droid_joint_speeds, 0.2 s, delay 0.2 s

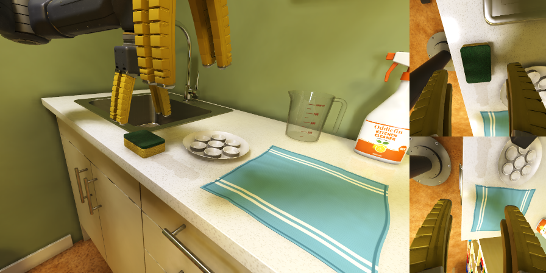R joints 98 24 -83 140 -129 122 -3, 374 -83 1118, 20 -5 -98, 95 -23 21, 85. L joints 77 32 -81 121 -140 121 -58, 473 108 992, 0 0 -100, 97 -24 0, 93. Camera 133 -231 1141, 83 41 -38, 47 -88 7

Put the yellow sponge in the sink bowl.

[0.00, 0.00, 0.00, 0.00, 0.00, 0.00, 0.00, 0.23, -0.21, -0.02, -0.05, -0.07, -0.19, -0.10, 0.00, 0.16]
